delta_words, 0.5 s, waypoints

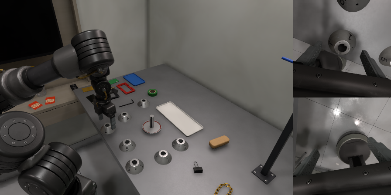R -157 490 196, 0 100 0, -40 0 -92, 110. L -195 628 710, 0 100 0, 73 0 -68, 88. Camera 674, 0 56 83, 100 0 0

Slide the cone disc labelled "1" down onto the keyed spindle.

R right 0 L down 36 tipaway 0 close 6
